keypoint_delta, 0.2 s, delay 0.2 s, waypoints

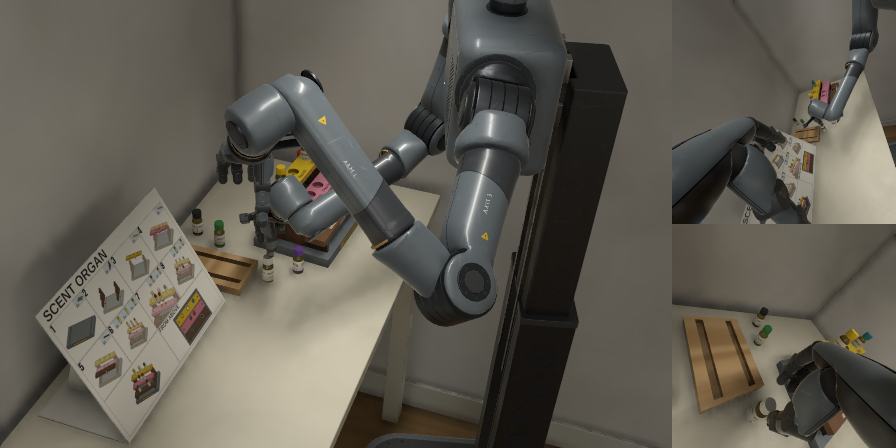R -101 1205 1556, 0 100 0, -29 0 96, 34, tips 17 21 124, 26 72 125, 6 72 125, -13 40 66. L -95 787 1134, -1 100 0, 30 1 -96, 96, tips 17 13 122, 29 -106 123, 6 -107 125, -18 -107 121. Base. Camera 1308, 2 59 81, 100 -4 0

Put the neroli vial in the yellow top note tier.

R499514502502500495499500504t500500500i500499500m500500500r500500500 L500500501502499499499501498
